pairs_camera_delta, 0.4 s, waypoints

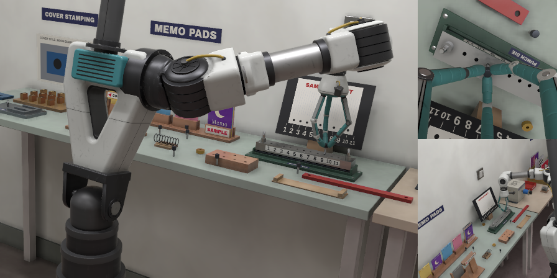R 339 13 1678, -7 96 28, -85 -20 49, 7, tips 0 -10 198, 9 5 198, -8 4 198. Base. Camera 530, 7 -96 -27

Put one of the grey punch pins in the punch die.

position x=-1 y=+17 z=+4 grip=-3 thumb thumb_x=+0 thumb_y=+12 thumb_z=-4 index index_x=-16 index_y=-9 index_z=-7 middle middle_x=+16 middle_y=-10 middle_z=-7 | base forward=+0 left=+0 turn_left=+0.0
